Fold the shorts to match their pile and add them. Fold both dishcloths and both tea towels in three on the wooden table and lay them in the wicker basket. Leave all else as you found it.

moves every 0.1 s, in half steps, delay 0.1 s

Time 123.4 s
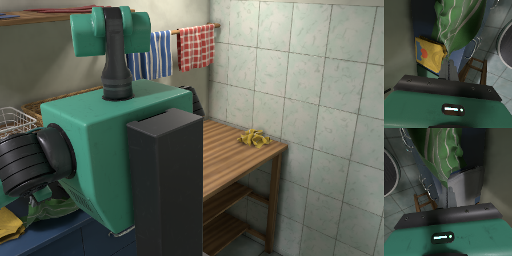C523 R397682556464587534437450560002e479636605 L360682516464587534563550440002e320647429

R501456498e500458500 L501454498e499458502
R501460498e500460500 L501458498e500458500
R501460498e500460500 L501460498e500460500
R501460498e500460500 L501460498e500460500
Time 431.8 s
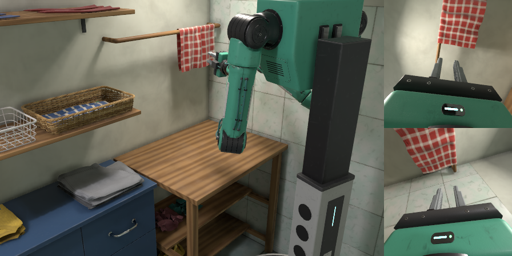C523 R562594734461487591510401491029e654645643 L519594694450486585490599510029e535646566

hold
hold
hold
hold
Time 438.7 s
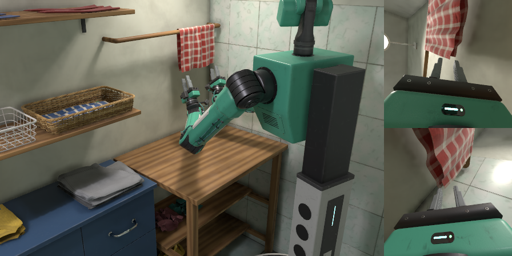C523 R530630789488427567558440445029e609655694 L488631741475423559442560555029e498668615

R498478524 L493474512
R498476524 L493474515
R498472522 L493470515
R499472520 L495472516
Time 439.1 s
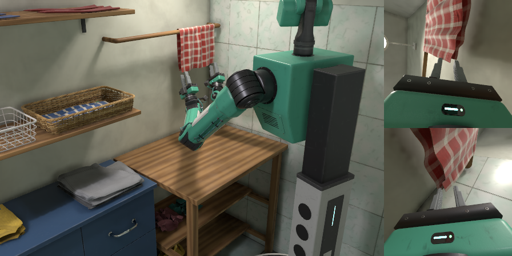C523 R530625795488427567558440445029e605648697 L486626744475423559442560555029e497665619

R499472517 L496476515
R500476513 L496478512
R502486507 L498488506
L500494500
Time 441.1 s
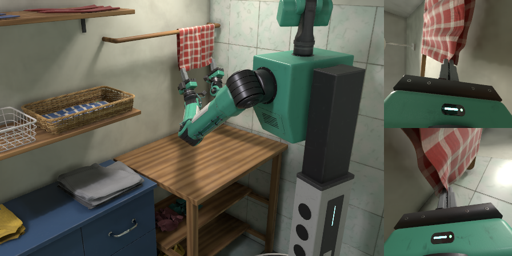C523 R529621799488427568558440445002e602643699 L485622748475423559442560555002e497662622

hold
hold
hold
hold
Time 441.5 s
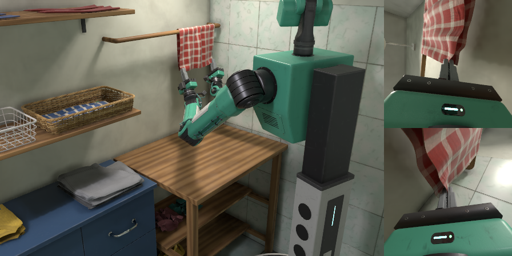C523 R529621799488427568558440445002e602643699 L485622748475423559442560555002e497662622

L503496497
hold
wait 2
R515504484498500499500 L513504484498500499500
R528510471497500495500 L521510474495500496500
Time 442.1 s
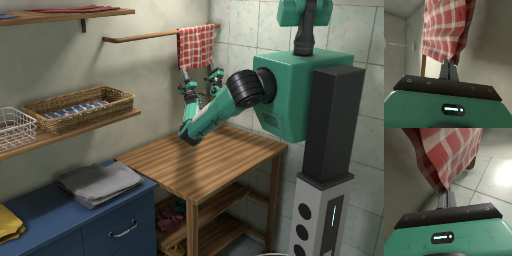C523 R530621798488428568558439445002e605646699 L485622747475424559442561554002e497664621

R536514468495500493500 L528510469495500496500
R535510469497498495500e548556482 L530508470497500495500e517530475
R531510468497498495500e542550480 L525510472497500495500e520532475
R531510468497500495500 L524510470497500495500
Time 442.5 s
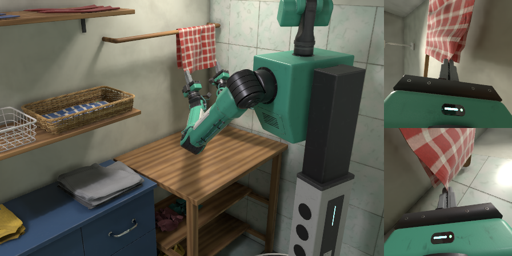C523 R537624792484431571555434448002e618661694 L491625740472427562445565552002e500671613

R531508468495500493500 L522506469495500493500
R532506470495500493500 L525506469494500495500
R532504467495500493500 L525504469494500495500
R531506468494500495500 L524504468495500493500
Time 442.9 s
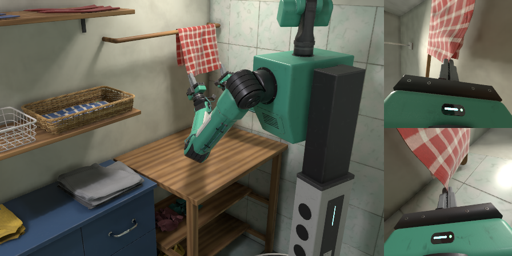C523 R543626785481435574551429451002e628670689 L496627734469431565448570549002e504678606

R529506467494500495500 L524504468493500492500
R529504467495502493500 L524504468493500492500
R529502467495500493500 L524502468495500493500
R528500469495500493500 L522502469495500493500
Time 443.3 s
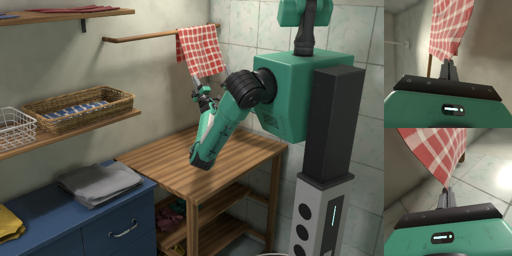C523 R549628778478440577548425455002e635678682 L501628727465436569452575545002e510684600

R519498479 L514500480
R506498492
hold
hold
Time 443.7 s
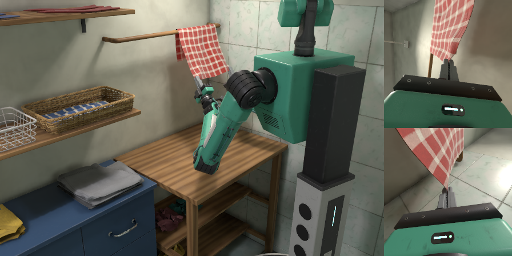C523 R552628776477441577547424456002e637680680 L503628725464438569453576544002e512685597

hold
hold
hold
R498498499
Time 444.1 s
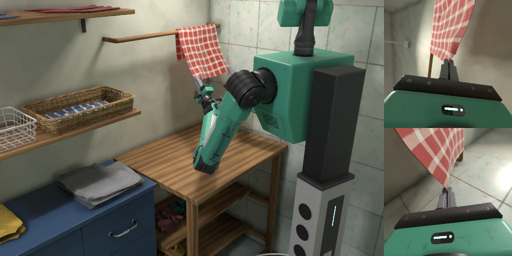C523 R552628776477441577547424455002e637680680 L503628725464438569453576544002e512685597

hold
hold
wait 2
R501496498 L503496497
R500488497e494490498 L503488497e503490503
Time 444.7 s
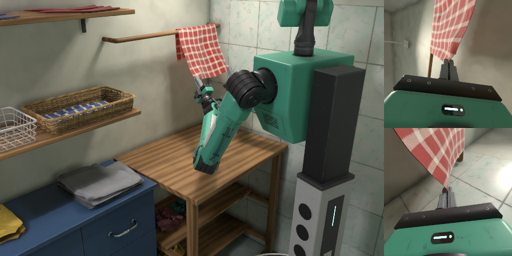C523 R551628776477441577547424455002e637680680 L503628725464438569453576544002e512685597

R500476497e494478498 L500476497e502478501
R501466496e497466500 L500466497e499464502
R503458497e499458502 L501458496e500458503
R503450497e497454503 L503448497e502456504
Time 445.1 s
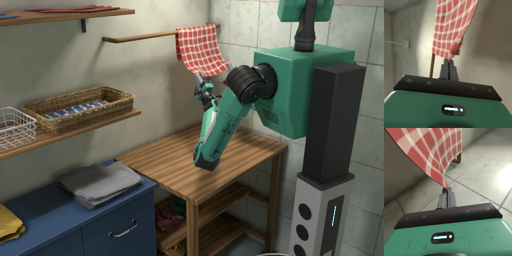C523 R551621776477441577547424455002e637673679 L503621725464438569453576545002e513679597

R500446497e496454505 L501446498e501456506
R500452497e496456505 L500452497e499456504
R501454498e497456503 L500456497e499458504
R501458498e499458502 L501460498e497458503
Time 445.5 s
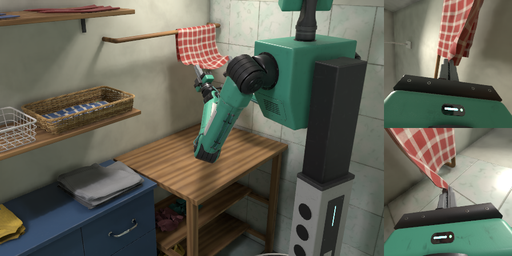C523 R551610776477441577547424456002e636664679 L503610725464438569453576544002e513670598

R503458497e497458503 L501458498e497458503
R501460496e499458502 L500460497e497458503
R500458497e497458503 L500458497e500458503
R500456497e497458503 L501458498e500458503
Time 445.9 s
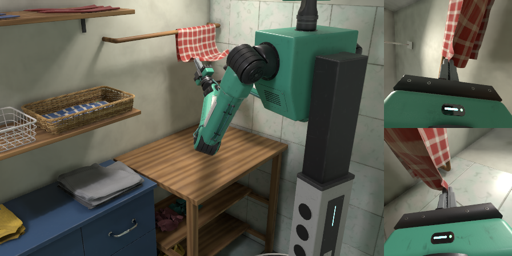C523 R551601776477441577547424455002e636655679 L503601725464438569453576544002e513661598

R501456498e497458503 L503456497e499458504
R503460497e499458502 L503460497e497458503
R501460496e499458502 L500460497e497458503
R500456497e497456503 L500458497e499458504
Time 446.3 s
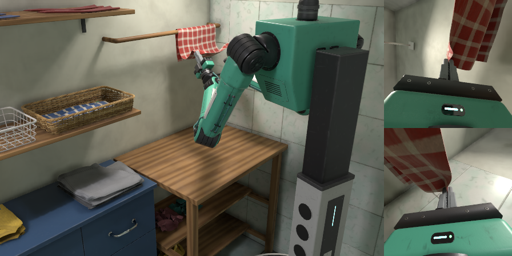C523 R551593776477441577547424455002e636646679 L503593725464438569453576544002e513652598

R501456498e497456503 L500458497e499458504
R501460498e497456503 L501460498e497458503
R503460497e499458504 L503460497e497458503
R501464496e500458503 L503462497e497458503
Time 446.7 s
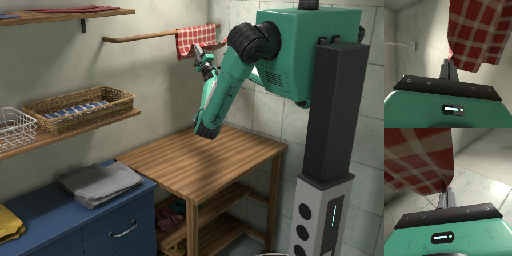C523 R551584776477441577547424455002e636637679 L503584725464438569453576544002e513643598

R500472497e500460503 L500472497e497460500
R500484497e499476502 L500484497e497476500
Re497492503
hold
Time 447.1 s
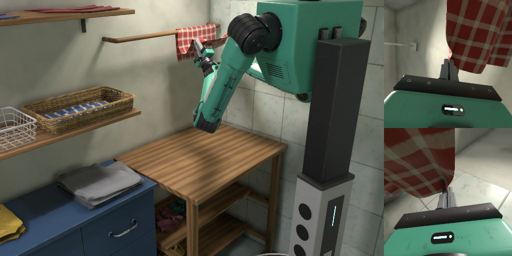C523 R551580776477441577547424455002e637632679 L503581725464438570453576544002e513638597

hold
hold
R503496497
hold
B498500500
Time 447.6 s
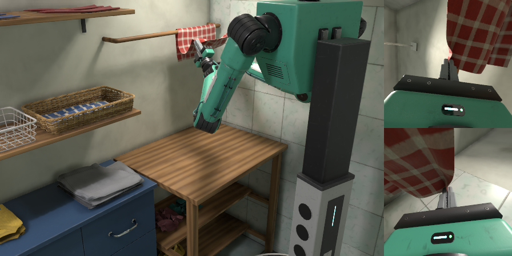C523 R551580776477441577547424455002e637632679 L503580725464438569453576544002e513638597

B489498500
B475494500
B461491501
B451489501
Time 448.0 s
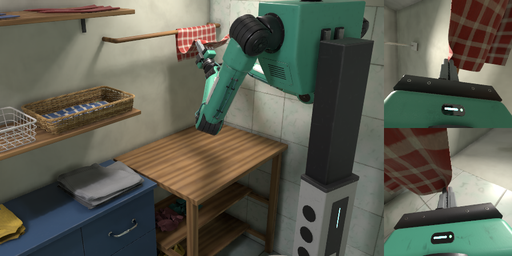C523 R557581770477441577546423456002e644633672 L508581718464438569453576544002e520638589

B445488501
L503498497 B444488501
B447488501
R492504507498500499500 B453489500
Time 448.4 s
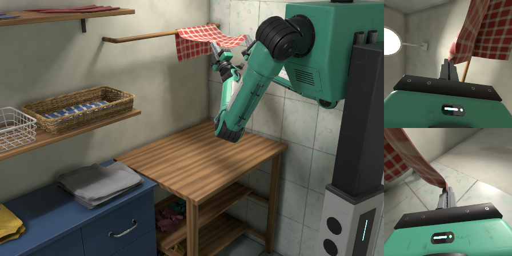C523 R575580749477441577547424455002e660632654 L527580698464437569453576544002e536638571

B464492500
B477495500
B490498500
hold
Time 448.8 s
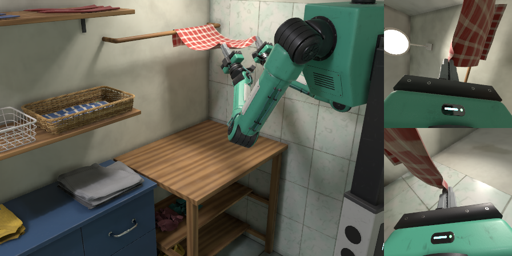C523 R583580741477441577547423456002e668632646 L535580690464437569453576544002e544638563

hold
hold
hold
hold
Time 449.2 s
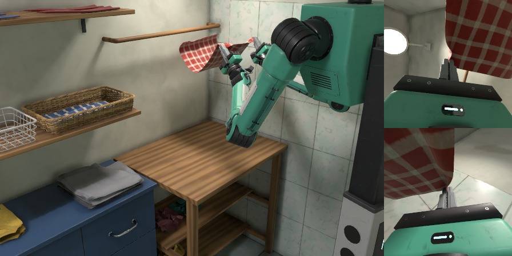C523 R581581742477441578547423456002e668632645 L533581691464438569453576544002e544638563

hold
hold
hold
hold
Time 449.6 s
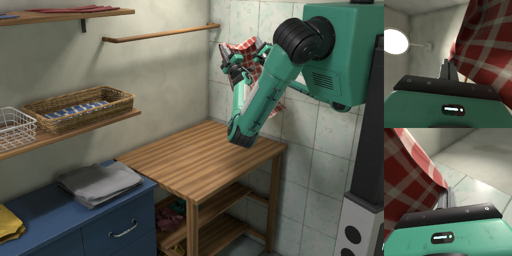C523 R582580742477441577547423456002e668632645 L534580690464438569453576544002e544638563

hold
hold
hold
hold
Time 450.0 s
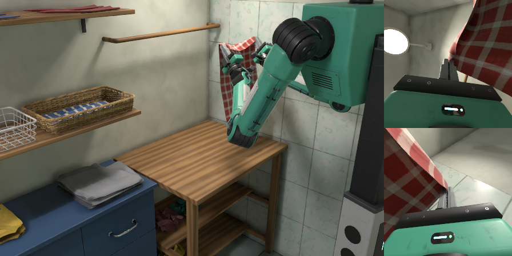C523 R582580742477441577547423456002e668632645 L534580690464438569453576544002e544638563

hold
hold
hold
hold
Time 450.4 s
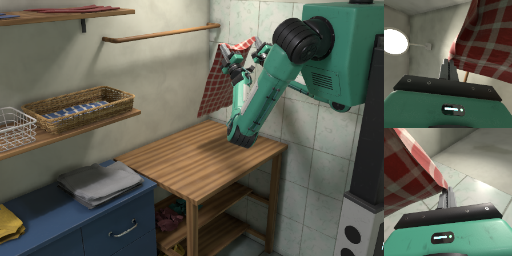C523 R582580742477441577547423456002e668632645 L534580690464438569453576544002e544638563

hold
hold
hold
hold
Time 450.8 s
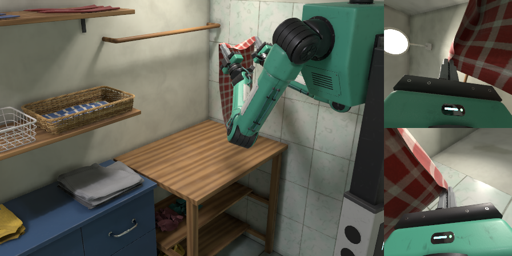C523 R582580742477441577547423456002e668632645 L534580690464438569453576544002e544638563

hold
hold
hold
hold
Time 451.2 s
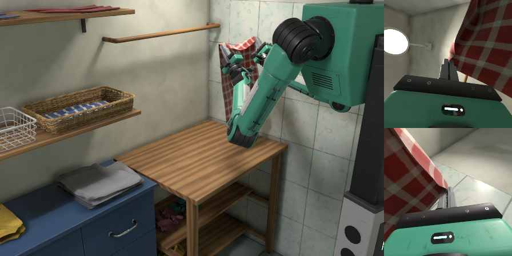C523 R582580742477441577547423456002e668632645 L534580690464438569453576544002e544638563

hold
hold
hold
hold
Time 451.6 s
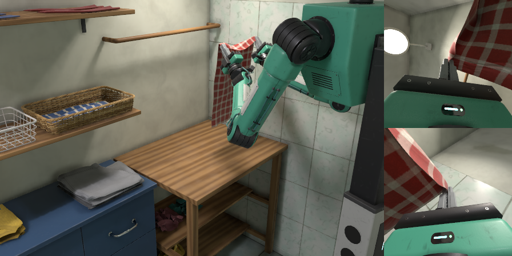C523 R582580742477441577547423456002e668632645 L534580690464438569453576544002e544638563

hold
hold
hold
hold
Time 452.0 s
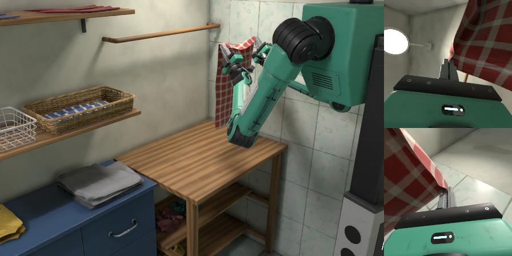C523 R582580742477441577547423456002e668632645 L534580690464438569453576544002e544638563

hold
hold
hold
hold
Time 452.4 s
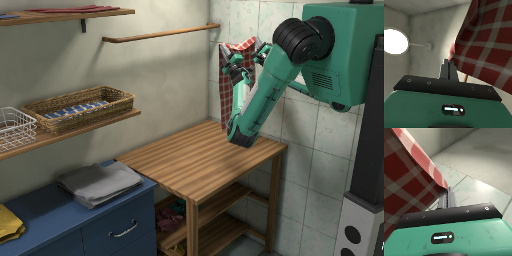C523 R582580742477441577547423456002e668632645 L534580690464438569453576544002e544638563

hold
hold
hold
hold
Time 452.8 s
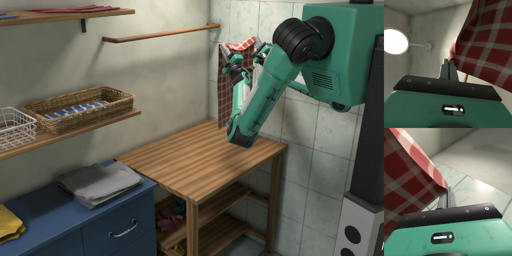C523 R582580742477441577547423456002e668632645 L534580690464438569453576544002e544638563

hold
hold
hold
hold
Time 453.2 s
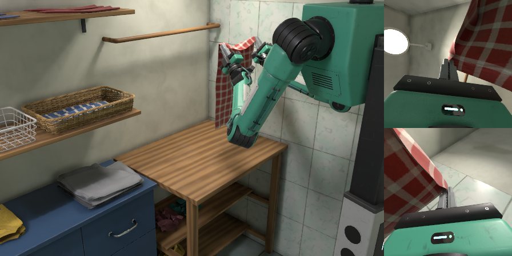C523 R582580742477441577547423456002e668632645 L534580690464438569453576544002e544638563

hold
hold
hold
hold
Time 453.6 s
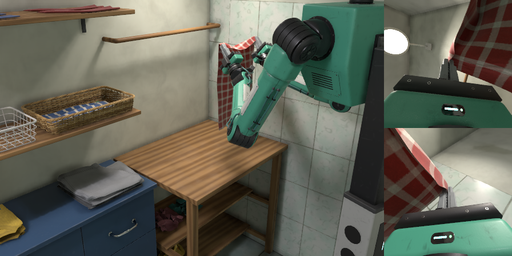C523 R582580742477441577547423456002e668632645 L534580690464438569453576544002e544638563

hold
hold
hold
hold
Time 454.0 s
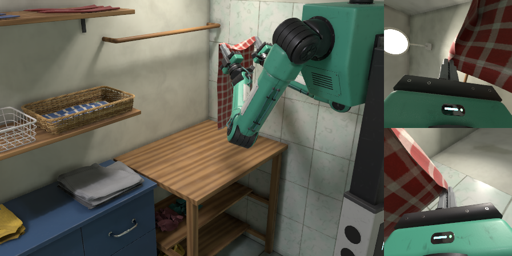C523 R582580742477441577547423456002e668632645 L534580690464438569453576544002e544638563

hold
hold
hold
hold
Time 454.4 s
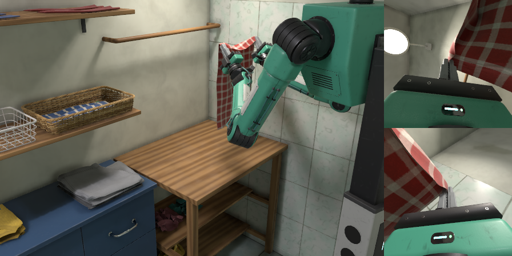C523 R582580742477441577547423456002e668632645 L534580690464438569453576544002e544638563

hold
hold
hold
hold
